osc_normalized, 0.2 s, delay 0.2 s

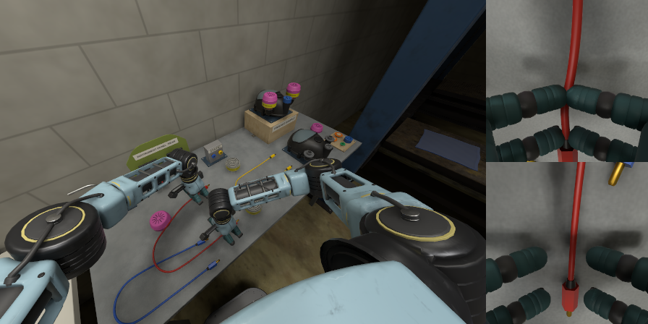R 365 -91 23, 0 0 -100, 95 31 0, 25, tips 19 -21 109, 19 20 109, -19 20 109, -19 -21 109. L 531 -42 76, 0 0 -100, 93 36 0, 0, tips 19 6 108, 19 -7 108, -19 -9 109, -19 9 109. Base. Camera 125 -39 670, 60 -33 -73, -47 -88 0

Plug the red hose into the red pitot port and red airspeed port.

[0.009, 0.000, -0.075, -0.007, -0.010, -0.012, 0.55, 0.000, 0.000, 0.000, 0.000, 0.000, 0.000, 0.000, 0.000, 0.000, 0.000, 0.000, 0.000, 0.000, 0.000, 0.000, 0.000, 0.000, 0.000, 1.00, 0.000, 0.000, 0.000, 0.000, 0.000, 0.000, 0.000, 0.000, 0.000, 0.000, 0.000, 0.000, 0.000, 0.000, 0.000]
